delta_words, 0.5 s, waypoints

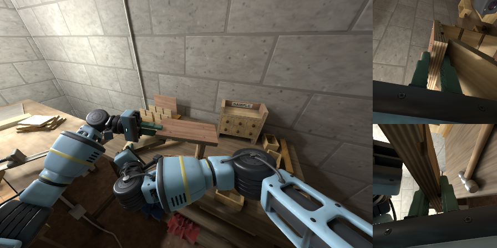R -214 363 353, -37 21 91, 43 90 -3, 18. L -99 274 358, 99 13 -8, -13 99 1, 18. Base. Head -4 35. Camera 1332, 0 57 82, 100 0 0

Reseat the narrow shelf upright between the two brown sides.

R right 14 down 24 near 1 tipright 10 close 17 L right 2 up 5 tipaway 1 tipleft 2 close 18 B500500500 E501500
